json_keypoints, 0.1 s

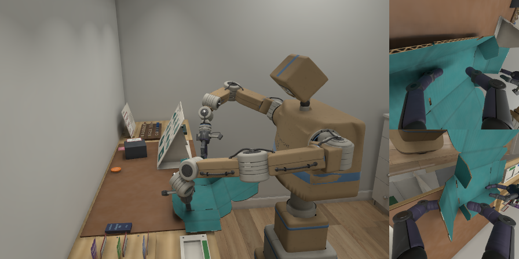R 418 -176 98, 13 54 -83, 19 81 56, 45, tips 0 -31 130, 0 31 131. L 510 54 44, -11 -74 -66, 8 -67 74, 45, tips 0 31 146, 0 -30 147. Base. Camera 560 1185 693, -7 -95 -30, -100 8 -3
{"right": {"points": [402.7, -240.6, 197.6, 411.5, -202.1, 79.7, 424.0, -149.2, 116.0], "thumb": [0.0, -31.4, 130.4], "index": [0.0, 30.6, 130.6]}, "left": {"points": [522.3, 143.3, 123.3, 512.1, 32.7, 67.5, 506.9, 76.2, 19.8], "thumb": [0.0, 31.2, 146.1], "index": [0.0, -30.2, 146.6]}, "base": [0.0, 0.0, 0.000]}

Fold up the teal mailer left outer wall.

{"right": {"points": [406.6, -210.6, 221.3, 415.3, -171.8, 103.6, 427.6, -119.3, 139.7], "thumb": [0.0, -30.7, 129.5], "index": [0.0, 30.2, 130.7]}, "left": {"points": [521.8, 145.2, 114.4, 513.4, 22.2, 72.0, 504.5, 90.7, -2.8], "index": [0.0, -67.1, 145.4]}, "base": [0.1, 0.0, 0.000]}
